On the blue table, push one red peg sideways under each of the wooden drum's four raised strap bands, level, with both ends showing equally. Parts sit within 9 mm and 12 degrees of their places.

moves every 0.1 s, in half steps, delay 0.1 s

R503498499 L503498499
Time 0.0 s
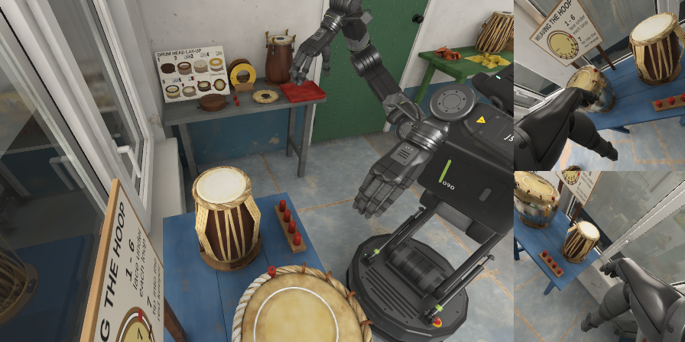C542 R542587456500600500416500446096t515488623i521606624m504606625r487607622l472604602e601593508 L564611351500600500584500554096t515512623i521394624m504394625r487393622l472396602e638583308

B505498500
B516492500
B530485500
B541480500
R486504496 B545479500
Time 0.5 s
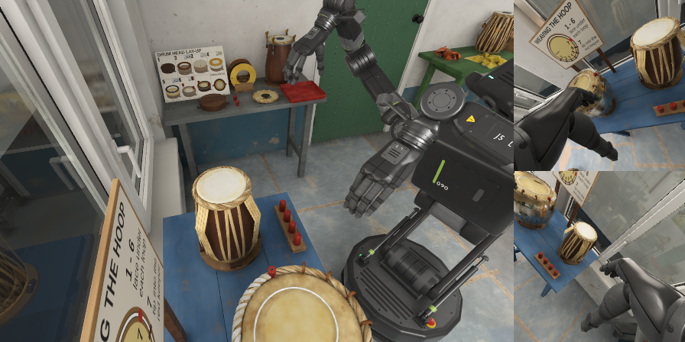C542 R534587456500600500416500446096t515488623i521606624m504606625r487607622l472604602e594594507 L556611350499600500584501554096t515512623i521394624m504394625r487393622l472396602e631582307

B541481500
B530486500
B514493500
hold
hold
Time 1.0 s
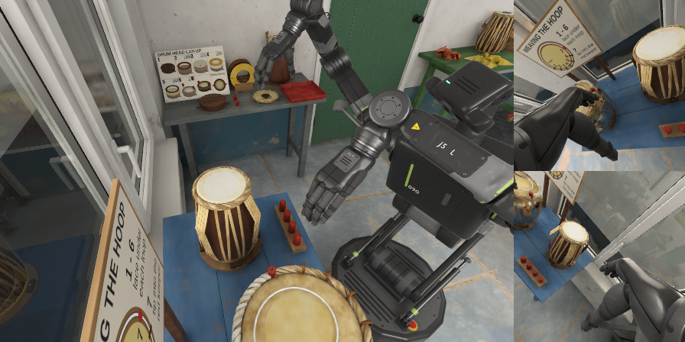C542 R514588453501600500416501446096t515488623i521606624m504606625r487607622l472604602e574593505 L536612347501600500584499554096t515512623i521394624m504394625r487393622l472396602e612582304

hold
hold
hold
hold
hold
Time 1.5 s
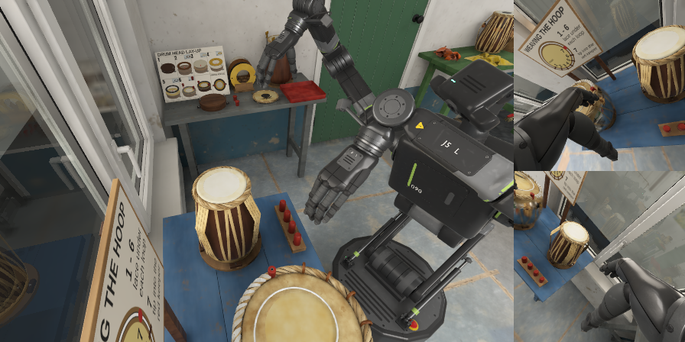C542 R515588453501600500416500446096t515488623i521606624m504606625r487607622l472604602e574593505 L537612347500600500584500554096t515512623i521394624m504394625r487393622l472396602e612583305

hold
hold
hold
hold
Ri499500500m500496500
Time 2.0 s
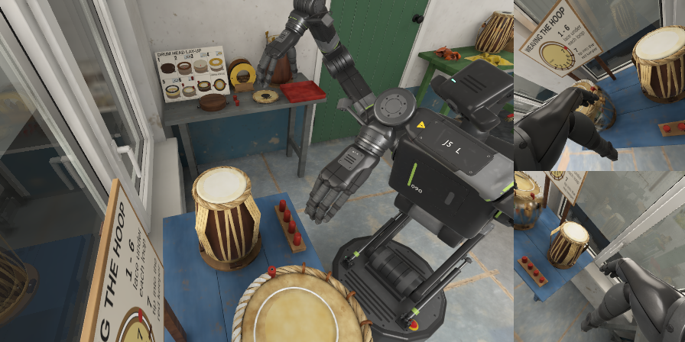C542 R516587453500600500416500446096t515488623i521606624m504606625r487607622l472604602e574593505 L538611348500600500584500554096t515512623i521394624m504394625r487393622l472396602e612583304

Ri497500500m500476497r500484501l500495502
Ri496500500m501450480r500456492l502471507
Ri495500500m502446456r502439465l506443491
Rm502467457r503454448l507443463
Rm501489475l504469455
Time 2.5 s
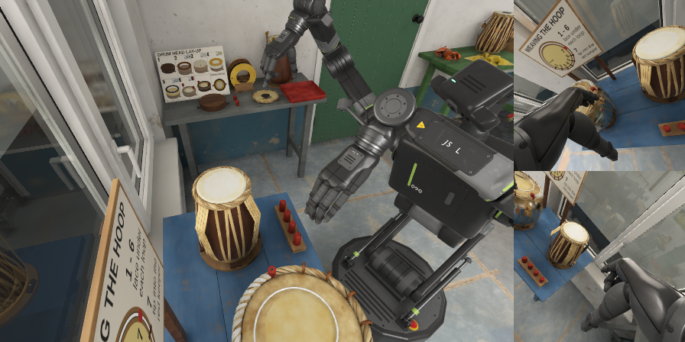C542 R516587453500600500416500446074t515488623i516605624m505548593r489549599l476556602e575593505 L538611348500600500584500554096t515512623i521394624m504394625r487393622l472396602e612583304

Rl501493469
Rm500499495l500500490
Rr500501496l501500495
Rr500501496
Rl500500498
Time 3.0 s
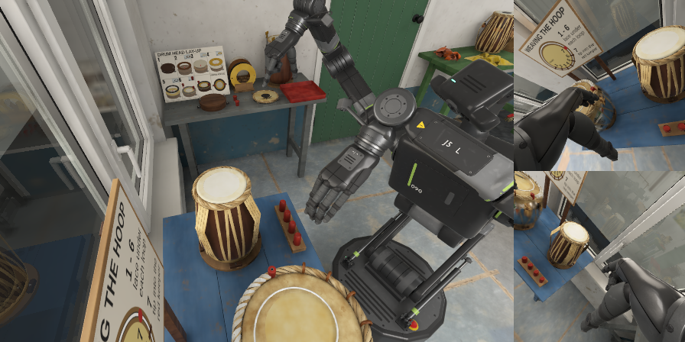C542 R516587453500600500416500446072t515488623i515605624m506544575r490540568l479538561e575593505 L538611348500600500584500554096t515512623i521394624m504394625r487393622l472396602e612583304

Rl500501500
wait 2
R501496498499500502500
R497494498496502507500
R490490497493504512500
R483486494490508517500
